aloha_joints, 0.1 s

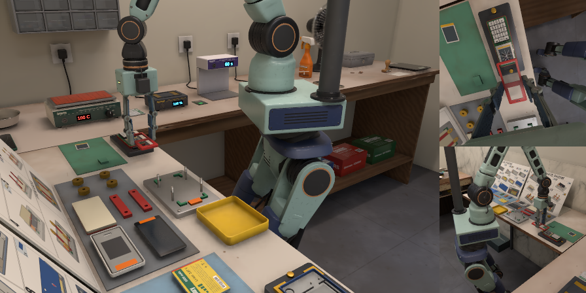R joints -12 24 -12 128 10 29 61, 406 10 68, 1 0 -100, -93 -38 0, 49. Torso joints 399. Base. Camera 374 976 414, -18 -91 -38, -98 20 0
[-0.215, 0.424, -0.210, 2.227, 0.171, 0.499, 1.058, 0.36, 0.399, 0.000, 0.000, 0.000]

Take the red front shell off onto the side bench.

[-0.307, 0.442, -0.190, 2.265, 0.191, 0.445, 1.147, 0.26, 0.398, 0.000, 0.000, 0.000]
